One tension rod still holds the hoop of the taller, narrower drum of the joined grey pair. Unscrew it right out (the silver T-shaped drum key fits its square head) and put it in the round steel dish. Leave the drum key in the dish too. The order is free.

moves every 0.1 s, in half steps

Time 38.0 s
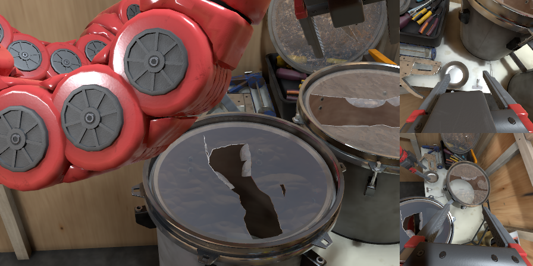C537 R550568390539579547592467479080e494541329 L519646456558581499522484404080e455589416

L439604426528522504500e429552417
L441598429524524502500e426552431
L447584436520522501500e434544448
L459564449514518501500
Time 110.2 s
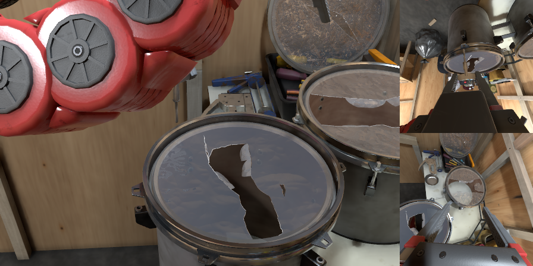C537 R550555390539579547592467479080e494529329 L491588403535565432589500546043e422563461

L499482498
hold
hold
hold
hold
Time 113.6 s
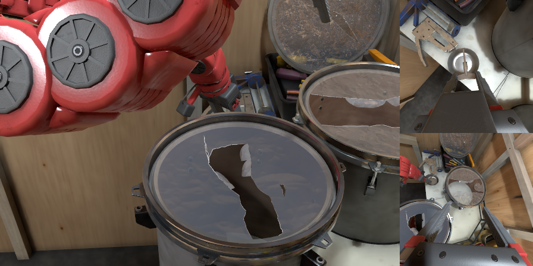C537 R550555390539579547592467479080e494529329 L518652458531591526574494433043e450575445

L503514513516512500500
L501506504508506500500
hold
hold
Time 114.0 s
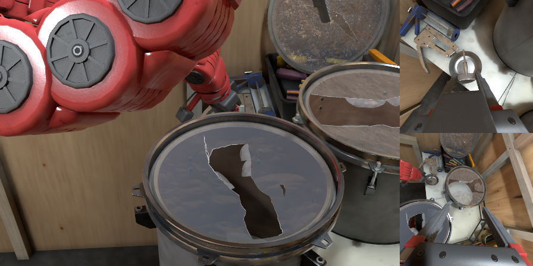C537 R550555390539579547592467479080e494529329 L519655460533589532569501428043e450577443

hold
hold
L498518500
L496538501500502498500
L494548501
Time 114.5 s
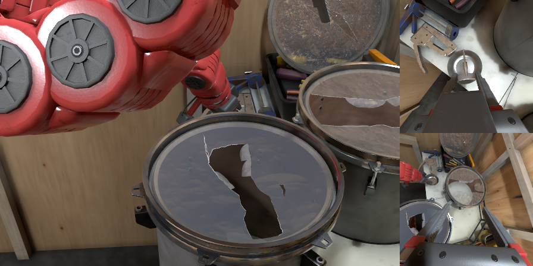C537 R550555390539579547592467479080e494529329 L520658460533589532569500428043e450579442

L491544502
L496536499
L496530499
hold
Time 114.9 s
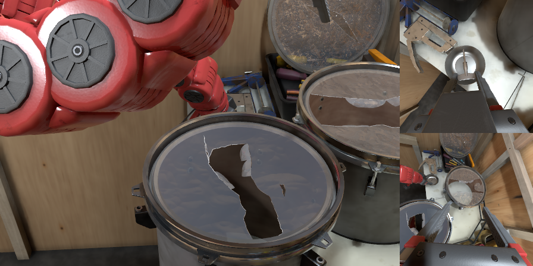C537 R550555390539579547592467479080e494529329 L519665461534589532569500427043e451583440

L496506499
hold
hold
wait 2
L500498498500500500510
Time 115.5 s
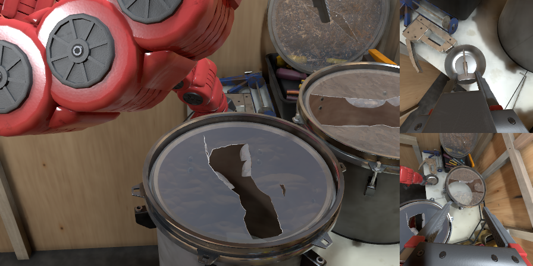C537 R550555390539579547592467479080e494529329 L519666461534589532569500427043e451583439

L499498498500500500506
hold
L498496500
L498494500
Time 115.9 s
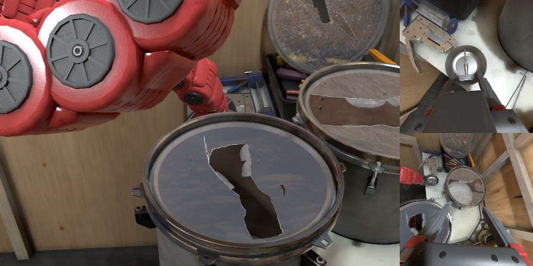C537 R550555390539579547592467479080e494529329 L519666461534589532569500427049e451583439

L495474495
L488452489
L478428480e474460533
L465412473500500500531e466456533
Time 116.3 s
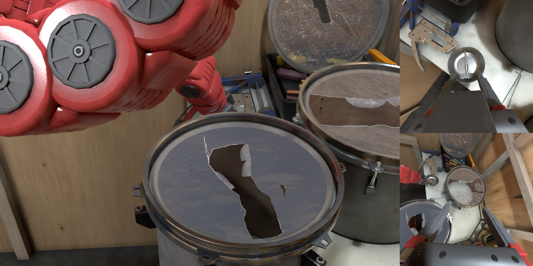C537 R550555390539579547592467479080e494529329 L518660459534588532569500427049e448580442

L460400462e460462523
L456396459e459464515
L463404467e466476504
L469420474e476484498
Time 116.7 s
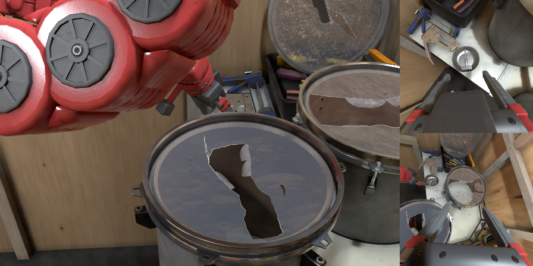C537 R550555390539579547592467479080e494529329 L511643453535588532568500427080e440574446

L481448485e487494495
hold
hold
L499496498
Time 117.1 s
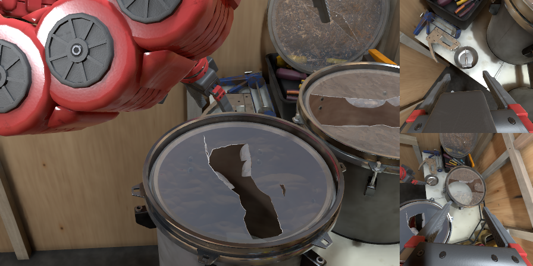C537 R550555390539579547592467479080e494529329 L509637451534588532569500427080e438573445

hold
hold
hold
hold
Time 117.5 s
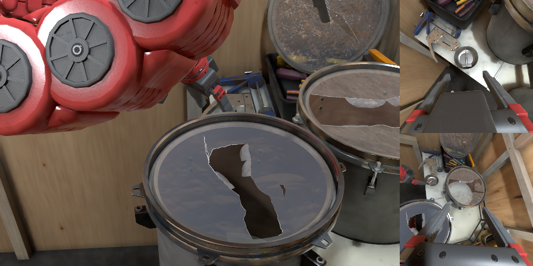C537 R550555390539579547592467479080e494529329 L509637451534588532569500427080e438573445

L499496498
hold
L499496498
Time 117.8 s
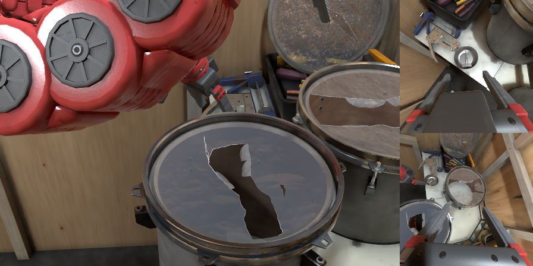C537 R550555390539579547592467479080e494529329 L509637451534588532569500427080e438573445

hold
hold
hold
hold
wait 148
done
